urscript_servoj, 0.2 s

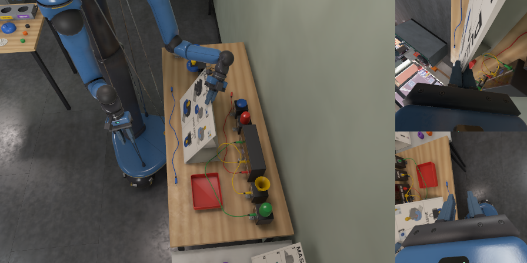R joints 17 -9 140 0 -105 -154, 404 -315 313, 42 -13 -90, -64 -75 -19, 30. L joints 6 8 100 46 -100 -29, 507 102 249, 13 -70 -71, 60 62 -50, 7. Torso joints 832. Base. Camera 1039 -601 1379, -35 40 -85, 76 65 0
servoj([0.2951, -0.1633, 2.4514, -0.0051, -1.8346, -2.6928]) # right
rq_move(172) # right
servoj([0.1027, 0.1424, 1.7485, 0.7963, -1.7429, -0.5007]) # left
rq_move(237) # left
set_torso([0.832])
set_base([0.000, 0.000, 0.0000])

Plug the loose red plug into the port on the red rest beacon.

servoj([0.2960, -0.1636, 2.4519, -0.0044, -1.8345, -2.6933]) # right
servoj([0.0992, 0.1376, 1.7560, 0.7902, -1.7387, -0.5024]) # left
rq_move(193) # left
set_base([0.000, 0.000, -0.0001])
